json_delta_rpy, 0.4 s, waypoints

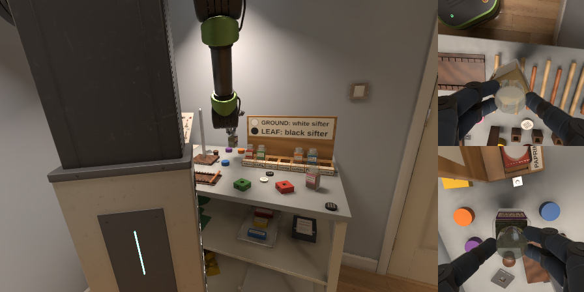R 645 -330 178, 1 0 -100, -82 58 -1, 28, tips 0 -23 145, 12 22 146, -12 22 147. L 531 165 185, 0 0 -100, 48 88 0, 28, tips 0 24 145, 12 -21 147, -12 -21 147. Base. Camera -518 -151 478, 95 -8 -31, -10 -99 -6

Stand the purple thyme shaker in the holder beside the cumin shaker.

{"right": {"position": {"x": -77.8, "y": -42.1, "z": 53.4}, "rotation": {"roll": 0.1, "pitch": 0.4, "yaw": -20.5}, "grip": 0.10, "thumb": {"thumb_x": 0.0, "thumb_y": 5.7, "thumb_z": -1.8}, "index": {"index_x": 0.0, "index_y": -3.2, "index_z": -0.7}, "middle": {"middle_x": 0.0, "middle_y": -4.2, "middle_z": -1.7}}, "left": {"position": {"x": 0.2, "y": -0.1, "z": 0.4}, "grip": 0.10, "thumb": {"thumb_x": 0.0, "thumb_y": -5.8, "thumb_z": -1.5}, "index": {"index_x": 0.0, "index_y": 4.8, "index_z": -1.3}, "middle": {"middle_x": 0.0, "middle_y": 4.4, "middle_z": -1.2}}, "base": {"forward": -0.2, "left": -0.2, "turn_left": 0.0}}
